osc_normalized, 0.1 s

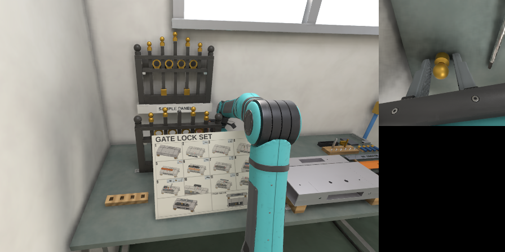R 729 -288 17, 14 16 -98, -99 11 -12, 34. Base. Camera -70 323 615, 78 -44 -44, -47 -88 3

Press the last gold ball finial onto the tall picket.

[0.000, 0.001, -0.002, 0.000, 0.000, 0.000, 0.38, 0.000, 0.000, 0.000]
